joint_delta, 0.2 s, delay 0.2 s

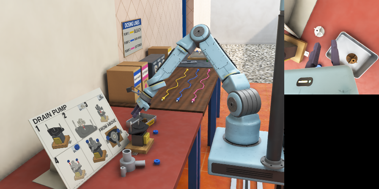R joints 51 47 54 120 -119 8 -116, 593 -27 93, 56 34 -75, 53 -85 0, 30. Torso joints 545. Base. Camera 51 1283 643, 33 -89 -30, -94 -33 -5

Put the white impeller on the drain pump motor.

R288452284432505310590500 B500500500
